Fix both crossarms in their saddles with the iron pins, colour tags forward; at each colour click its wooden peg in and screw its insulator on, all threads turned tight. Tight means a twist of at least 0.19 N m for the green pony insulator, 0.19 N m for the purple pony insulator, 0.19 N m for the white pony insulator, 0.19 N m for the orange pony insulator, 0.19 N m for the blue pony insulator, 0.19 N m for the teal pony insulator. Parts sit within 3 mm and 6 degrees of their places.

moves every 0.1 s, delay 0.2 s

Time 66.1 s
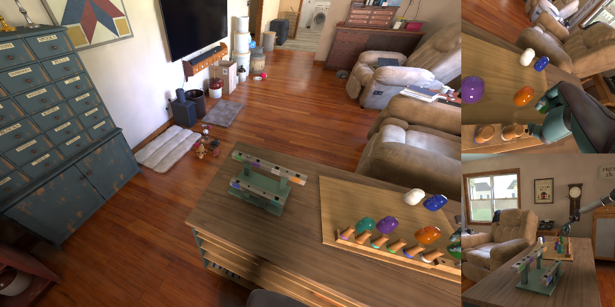C543 R694662305499600500572500569016t515525624i515568626m507543574r490540566l479539560e620573226

R516522488
hold
R501503498
hold
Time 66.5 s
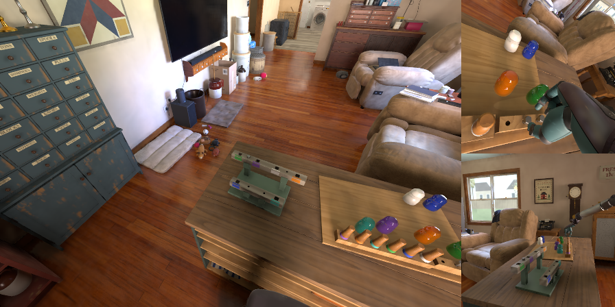C543 R705672297499600500576500565016t515525624i515568626m507543574r490540566l479539560e625584224

hold
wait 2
R497499501
hold
hold
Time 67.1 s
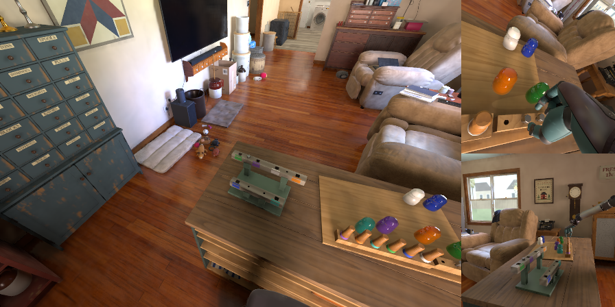C543 R706673296500600500576500565016t515525624i515568626m507543574r490540566l479539560e625585224

hold
hold
R498508499500501500500
R498516499i500499500
R498521499t500505499i500494499m500500499r500500499l500500499
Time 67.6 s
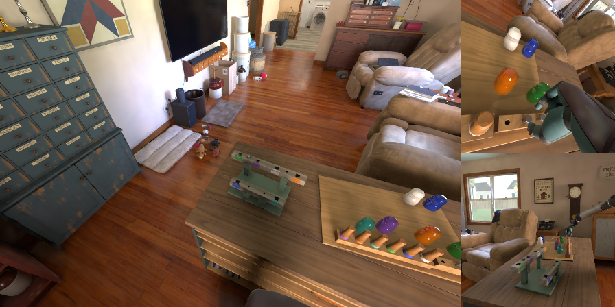C543 R706673296500600500576500565016t515525624i515568626m507543574r490540566l479539560e625584224

R499519500t500503500i500497500m499500500r500499500l500499500
R499512499t500506499i500494498m500500499r500500499l500500499
R499505500t500500501i500501500m500500501r500500501l500500501
hold
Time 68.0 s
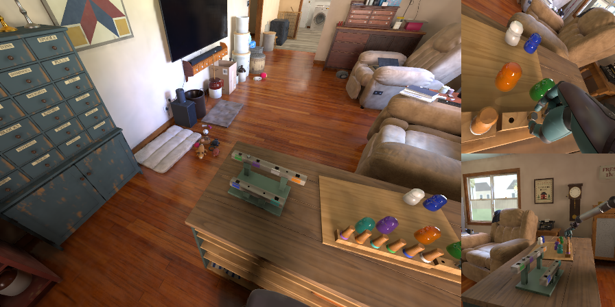C543 R705679296499600500577500564011t515528624i515564625m506543574r490540566l479539559e626587225

Rt500502501i500499501
Rt500505500
Rt500506500i500496500l500500499
Rt500506500i501495500
